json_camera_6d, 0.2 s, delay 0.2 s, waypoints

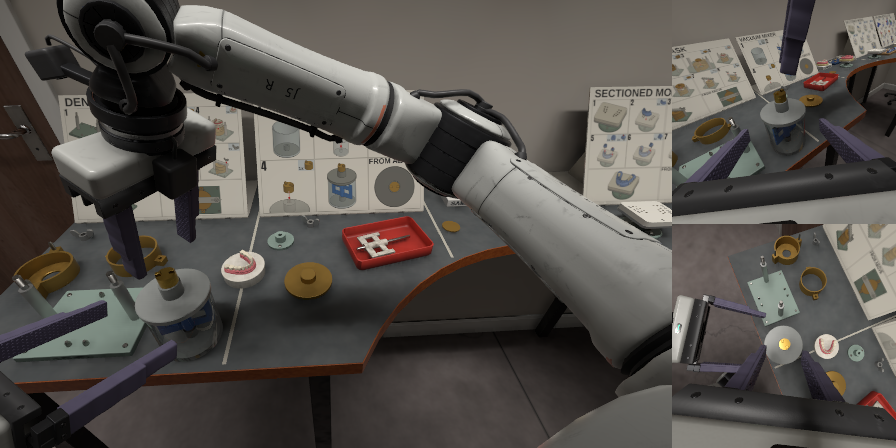R -218 30 393, -29 67 68, 45 -53 71, 64. L -272 141 410, 42 -20 89, 89 28 -36, 128. Base. Head -30 37. Camera 465, 0 -80 -60
{"right": {"position": [-0.218, 0.030, 0.393], "rotation": [-0.844, -0.515, 0.151, 0.454, -0.535, 0.713], "gripper": 0.064}, "left": {"position": [-0.272, 0.141, 0.410], "rotation": [0.173, -0.941, -0.292, 0.892, 0.276, -0.359], "gripper": 0.128}, "base": [0.000, 0.000, 0.000], "head": [-0.527, 0.645]}

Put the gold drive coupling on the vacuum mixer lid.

{"right": {"position": [-0.186, 0.020, 0.366], "rotation": [-0.845, -0.511, 0.155, 0.454, -0.535, 0.712], "gripper": 0.064}, "left": {"position": [-0.290, 0.140, 0.362], "rotation": [0.172, -0.942, -0.289, 0.892, 0.273, -0.360], "gripper": 0.128}, "base": [0.000, 0.000, 0.000], "head": [-0.527, 0.645]}
